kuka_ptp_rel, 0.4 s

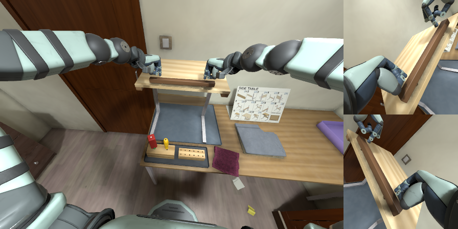R joints 154 21 27 95 5 -15 -27, 601 -97 555, 25 23 -94, 84 43 33, 0, tips 18 37 68, 14 40 105, 5 36 63, -8 34 55. L joints 154 21 25 93 3 -17 -28, 608 110 556, 24 -23 -94, -84 43 -33, 0, tips 18 -37 67, 14 -41 105, 5 -36 62, -9 -34 56. Torso joints 827. Base. Head 6 48. Camera 134 8 819, 67 6 -74, 10 -100 0

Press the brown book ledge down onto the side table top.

R: PTP_REL {A1 -0.12, A2 0.06, A3 -0.09, A4 0.33, A5 -0.10, A6 0.41, A7 -0.08}
L: PTP_REL {A1 -0.24, A2 0.01, A3 -0.07, A4 0.14, A5 -0.13, A6 0.34, A7 -0.10}
